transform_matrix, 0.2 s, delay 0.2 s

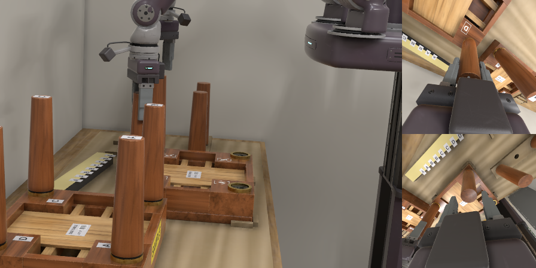R 536 -22 1158, 0 0 -100, -52 -85 0, 58. L 537 273 1090, 0 0 -100, -40 92 0, 45. Base. Camera 329 1748 1391, 5 -97 -22, -100 -6 6
right matrix: 0.855 -0.519 0.004 0.536 -0.519 -0.855 -0.003 -0.022 0.005 0.000 -1.000 1.158; gripper: 0.058
left matrix: -0.918 -0.396 -0.003 0.537 -0.396 0.918 0.000 0.273 0.003 0.001 -1.000 1.090; gripper: 0.045
base: 0.000 0.000 0.000

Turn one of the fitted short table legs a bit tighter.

right matrix: 0.868 -0.497 0.001 0.520 -0.497 -0.868 0.007 -0.075 -0.003 -0.006 -1.000 1.168; gripper: 0.061
left matrix: -0.922 -0.387 -0.006 0.535 -0.387 0.922 -0.001 0.273 0.006 0.001 -1.000 1.090; gripper: 0.058
